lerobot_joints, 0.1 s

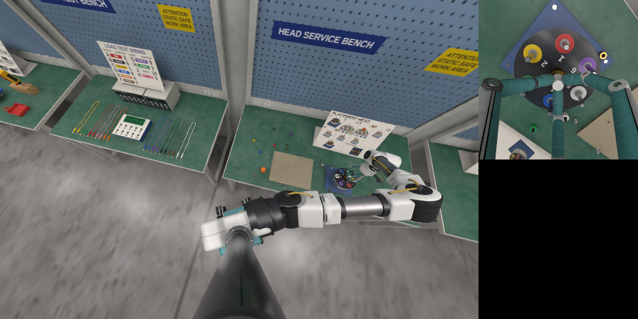R joints 44 114 -91 88 116 -48 -110, 101 -808 137, 1 2 -100, 29 96 2, 11, tips 0 -13 199, 10 6 199, -10 5 199. Torso joints 480. Base. Camera 26 -29 1179, 35 -9 -93, -26 -96 -1
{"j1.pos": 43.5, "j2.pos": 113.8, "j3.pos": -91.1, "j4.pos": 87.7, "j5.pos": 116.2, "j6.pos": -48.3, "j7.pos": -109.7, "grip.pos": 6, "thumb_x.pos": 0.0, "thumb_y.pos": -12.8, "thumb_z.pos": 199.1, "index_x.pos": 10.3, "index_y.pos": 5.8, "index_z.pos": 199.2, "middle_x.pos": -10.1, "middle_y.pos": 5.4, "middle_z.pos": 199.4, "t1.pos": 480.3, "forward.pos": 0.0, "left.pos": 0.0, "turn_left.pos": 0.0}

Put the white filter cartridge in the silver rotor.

{"j1.pos": 43.5, "j2.pos": 113.5, "j3.pos": -91.0, "j4.pos": 87.4, "j5.pos": 116.1, "j6.pos": -48.5, "j7.pos": -109.6, "grip.pos": 0, "thumb_x.pos": 0.0, "thumb_y.pos": -5.0, "thumb_z.pos": 196.9, "index_x.pos": 0.4, "index_y.pos": -0.2, "index_z.pos": 195.0, "middle_x.pos": 0.1, "middle_y.pos": -1.0, "middle_z.pos": 195.4, "t1.pos": 480.3, "forward.pos": 0.0, "left.pos": 0.0, "turn_left.pos": 0.0}
